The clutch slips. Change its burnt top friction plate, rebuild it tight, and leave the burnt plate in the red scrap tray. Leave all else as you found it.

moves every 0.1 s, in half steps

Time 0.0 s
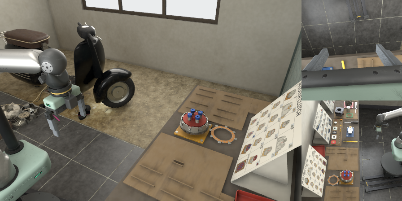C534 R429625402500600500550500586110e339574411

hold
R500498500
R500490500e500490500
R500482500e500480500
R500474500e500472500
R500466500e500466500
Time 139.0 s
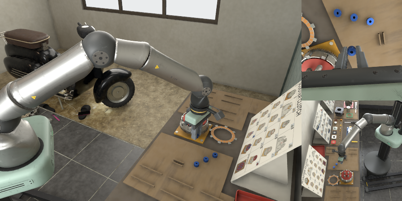C534 R542662417500600501426501433018e466558398

R499588462498562501500
R498570485500544500500
R500544496499528498500
R500528500499518498500
R501520502500512500500
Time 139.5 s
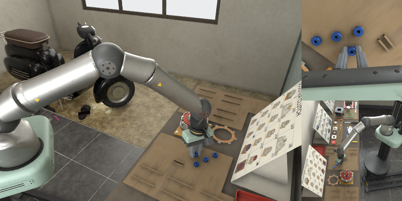C534 R542678412500600500406500467018e470566400

R500510500500506500500
R500504500500502500510
hold
hold
hold
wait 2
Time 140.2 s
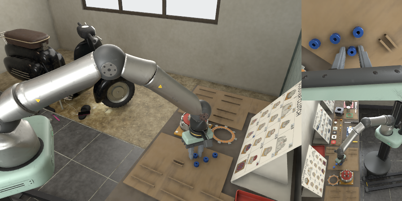C534 R542680412500600500405500470028e470567400

R500484500
R500466500
R500460500e488474507
R500460500
R501448506
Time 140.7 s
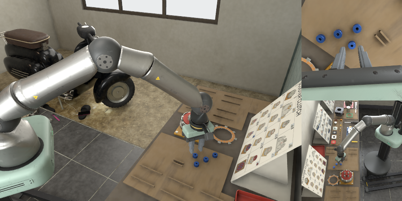C534 R542670412500600500405500470028e468562401

R502434515
R506426535500502500500
R512426558
R515438579500502500500
R517456594500502500500
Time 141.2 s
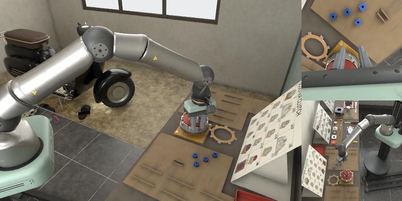C534 R544653424500600501404501471028e464556406

R520478599498502501500
R520496595
R516514576500502500500
R510528554
R507542528
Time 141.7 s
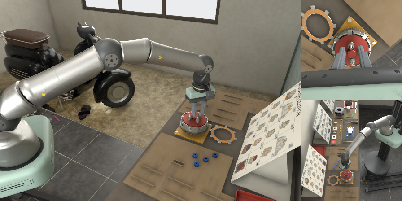C534 R549654448500600500404500472028e467569418

R502550508
R500540500
R500526500
R500514500
R500506500500500500482
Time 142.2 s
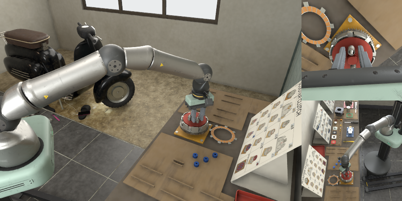C534 R549662448500600500404500472028e468574419

hold
R500500500
hold
hold
R500500500500500500493
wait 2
R500480500
R500458500
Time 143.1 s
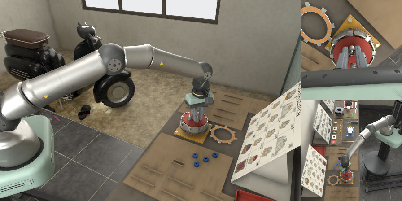C534 R549659448500600500404500472016e468573419

R499450498
R498452497
R490458483
R479466464
R468480440
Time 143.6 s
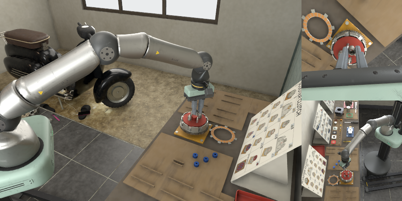C534 R546648442500600500404500472016e465563416

R458498423
R453520414
R453540414
R458560427
R466576441e505504481
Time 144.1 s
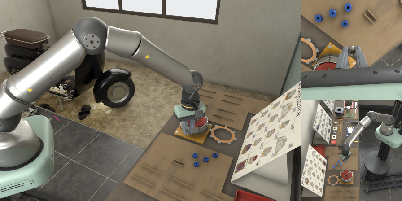C534 R535656422500600500404500472016e460549404

R478584462e517524493
R491580480e521534497
R498562492e519530501
R499542498
R500528500
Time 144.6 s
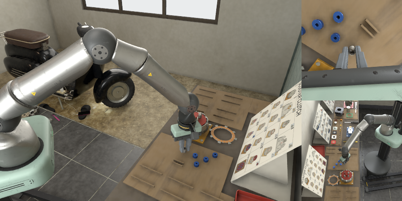C534 R531676416500600500404500472016e465557404

R500520500
R500510500
R501504502502500499512
hold
R500500500
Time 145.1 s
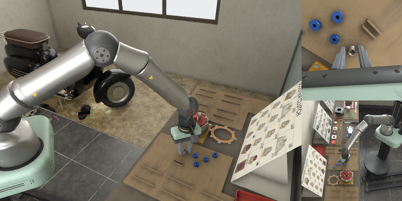C534 R532678416500600501404500472028e466558403

hold
hold
hold
R500474500
R501448502
R502430508
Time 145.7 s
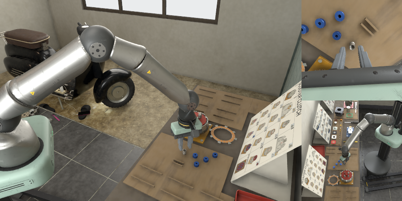C534 R532672416500600501404501472028e464555403

R506424522
R515422551
R524428578498502501500
R531444599
R535464609
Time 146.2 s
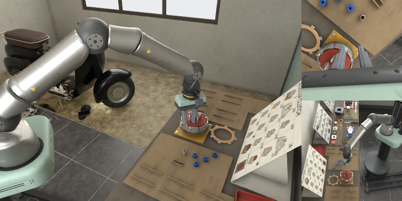C534 R538651436500600500404500473028e460551410

R537482613
R534498612
R527516593
R522530566
R513542534
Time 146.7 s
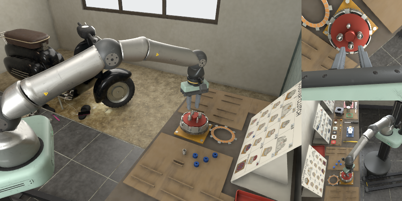C534 R545653460500600499404500473028e465571424

R504548511
R500540500
R499526498
R499516498
R502506499500500500482
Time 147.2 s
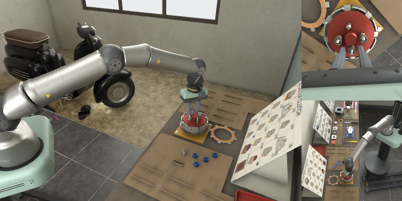C534 R545662461500600500404500473025e467576425

R500502500
R500500500
R500500500
R500500500500500500493
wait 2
R500480500
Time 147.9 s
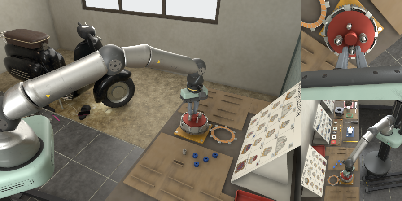C534 R545662461500600500404500473016e467577426

R500458500
R500450500
R500452496500502500500
R504458475500510500500
R508466449500520500500
